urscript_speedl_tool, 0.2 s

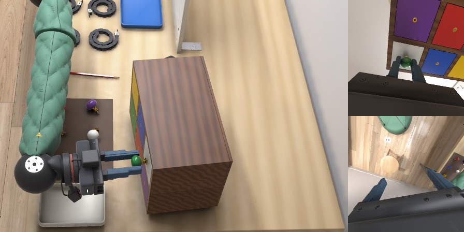R -582 822 759, 0 100 0, 79 0 61, 110. L 25 1056 663, 98 0 18, -18 -3 98, 28. Camera 1222, 8 80 60, 99 -10 0

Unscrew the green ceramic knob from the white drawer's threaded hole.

speedl(in_tool([0.000, 0.000, 0.000, 0.00, 0.00, 0.00]), a=5) # right
rq_move(0) # right
speedl(in_tool([0.001, 0.001, 0.000, -0.01, 0.03, -1.84]), a=5) # left
rq_move(155) # left
